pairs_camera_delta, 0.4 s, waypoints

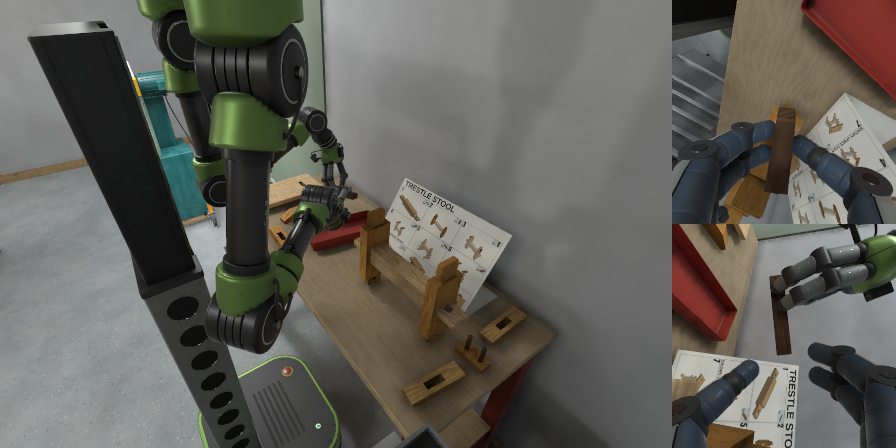R 28 -68 1039, 31 -35 88, 2 -93 -38, 42, tips 0 -30 146, 12 29 147, -12 29 147. L 6 -115 1132, 16 97 17, 60 -23 76, 13, tips 0 14 145, 12 -15 146, -12 -17 146. Base. Camera 833, -2 -82 -57

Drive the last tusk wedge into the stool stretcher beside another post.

R: position x=+4 y=-2 z=+6 rotation rx=-0.9 ry=-0.1 rz=-0.4 grip=-1 thumb thumb_x=+0 thumb_y=+0 thumb_z=+0 index index_x=+0 index_y=+0 index_z=+0 middle middle_x=+0 middle_y=+0 middle_z=+0 | L: position x=+4 y=-1 z=+7 rotation rx=-0.3 ry=-0.1 rz=+0.1 grip=-13 thumb thumb_x=+0 thumb_y=-8 thumb_z=-3 index index_x=+0 index_y=+8 index_z=-3 middle middle_x=+0 middle_y=+7 middle_z=-3
